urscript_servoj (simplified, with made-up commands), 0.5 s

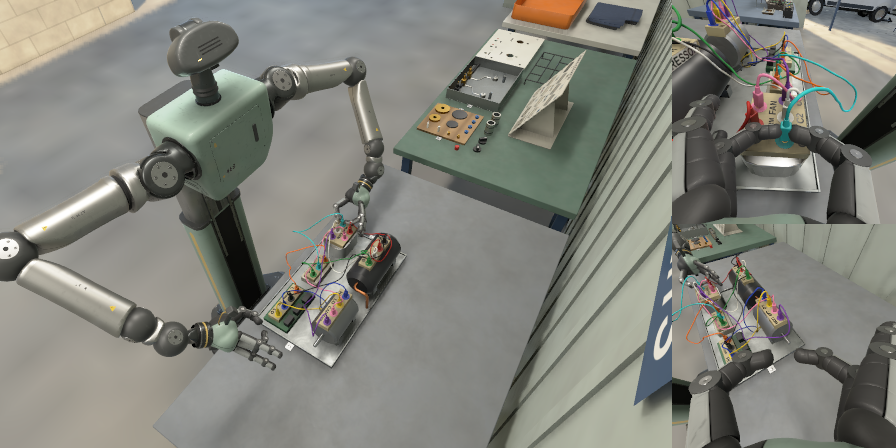R joints 35 103 -68 122 -7 30 148, 433 -320 253, 44 74 -51, 87 -50 3, 21, tips 0 -20 129, 23 101 131, 0 18 130, -23 101 131. L joints 46 76 -98 105 -16 42 116, 330 205 90, 0 -93 -38, -100 0 1, 6, tips 0 14 129, 23 -78 145, 0 -9 132, -23 -77 145. Torso joints 822. Base. Camera 905 -640 1247, -38 54 -75, 84 55 -4
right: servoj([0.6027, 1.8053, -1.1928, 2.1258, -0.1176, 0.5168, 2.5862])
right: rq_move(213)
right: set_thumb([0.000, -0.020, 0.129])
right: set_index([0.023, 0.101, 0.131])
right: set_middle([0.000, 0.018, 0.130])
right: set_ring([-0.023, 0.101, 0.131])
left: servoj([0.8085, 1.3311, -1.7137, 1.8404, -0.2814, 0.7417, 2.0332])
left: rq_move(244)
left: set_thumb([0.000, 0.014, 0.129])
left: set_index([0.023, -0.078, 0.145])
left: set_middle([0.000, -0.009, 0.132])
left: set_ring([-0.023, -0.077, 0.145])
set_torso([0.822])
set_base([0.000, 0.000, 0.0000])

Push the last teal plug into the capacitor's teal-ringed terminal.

right: servoj([0.6032, 1.8024, -1.1897, 2.1238, -0.1218, 0.5163, 2.5875])
right: set_index([0.023, 0.103, 0.129])
right: set_middle([0.000, 0.019, 0.130])
right: set_ring([-0.023, 0.103, 0.128])
left: servoj([0.7919, 1.3007, -1.7174, 1.8060, -0.2754, 0.7373, 2.0162])
left: rq_move(255)
left: set_thumb([0.000, -0.010, 0.112])
left: set_index([0.023, -0.079, 0.145])
left: set_middle([0.000, 0.025, 0.100])
left: set_ring([-0.023, -0.078, 0.145])
set_base([0.000, 0.000, 0.0001])
